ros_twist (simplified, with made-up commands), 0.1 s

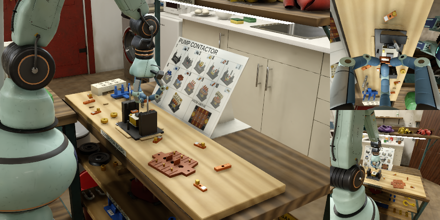R 338 15 131, 0 4 -100, -90 43 2, 14, tips 0 -21 133, 17 11 133, -2 1 130. Base. Camera -238 -1069 589, 48 79 -37, 86 -52 0

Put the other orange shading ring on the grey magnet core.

twist: {linear: {x: 0.000, y: 0.000, z: -0.031}, angular: {x: 0.00, y: 0.00, z: 0.00}}
gripper: {position: 0.000}
thumb: {thumb_x: 0.000, thumb_y: 0.000, thumb_z: 0.000}
index: {index_x: 0.000, index_y: 0.000, index_z: 0.000}
middle: {middle_x: 0.000, middle_y: 0.000, middle_z: 0.000}
cmd_vel: {linear: {x: 0.000, y: 0.000}, angular: {z: 0.00}}
